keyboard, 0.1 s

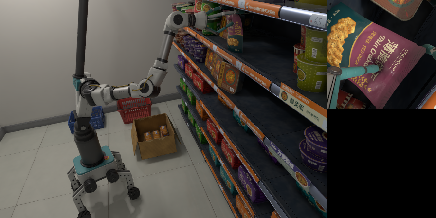R 317 262 1251, 97 14 20, 14 -99 3, 126, tips 0 -14 197, 85 50 197, -83 48 198. Base. Camera 1614, -6 51 86, 99 12 0

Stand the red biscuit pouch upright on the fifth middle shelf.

> a5 r1 s1 z3 index 2 1 0 middle -2 0 -1
